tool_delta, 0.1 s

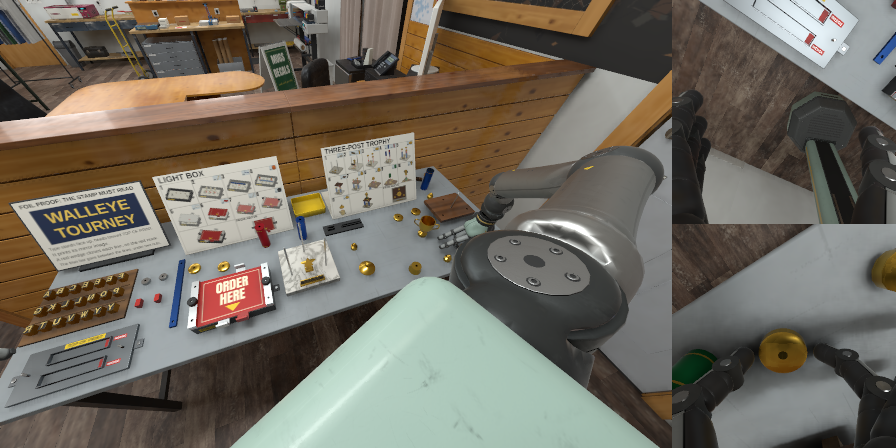R 511 715 514, 0 100 -1, -99 1 11, 51, tips 0 -35 145, 23 103 129, 0 33 146, -23 100 132. L -635 441 33, 0 100 0, 70 0 72, 126, tips 0 76 145, 23 -74 147, 0 -74 147, -23 -74 147. Base. Camera 733, 0 75 66, 100 0 0

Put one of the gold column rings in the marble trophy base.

R500500500500500500491t500505500i500501500m500495500r500503497 L500500500 B500500500
